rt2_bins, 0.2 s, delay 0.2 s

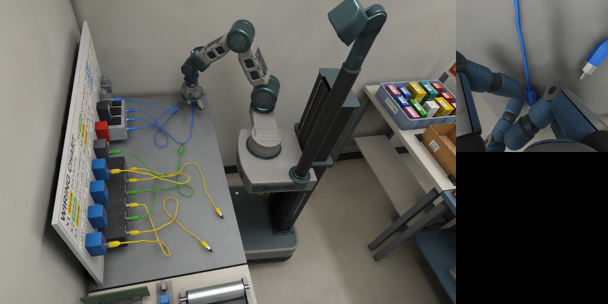R 359 -347 844, -2 -15 -99, 58 -81 11, 43, tips 0 -31 128, -24 0 98, 0 31 157, -31 0 157. Base. Camera 414 835 1916, -15 -62 -77, -99 12 10

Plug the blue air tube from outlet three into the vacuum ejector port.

0 148 144 137 110 134 111 187 128 128 128 128 128 128 128 128 128 128 128 128 128 128 128
